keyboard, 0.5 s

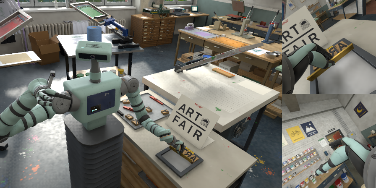R -241 406 638, 93 -3 -38, -36 -35 -86, 81, tips 13 -10 103, 18 89 104, 3 90 105. L 350 1024 1066, 25 95 -18, -76 8 -64, 1, tips 13 -32 104, 17 -47 105, 4 -45 106. Base. Camera 1083, 4 49 87, 100 -9 0

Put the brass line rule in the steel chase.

L> a2 f8 s1 i1 e7 j1 x1
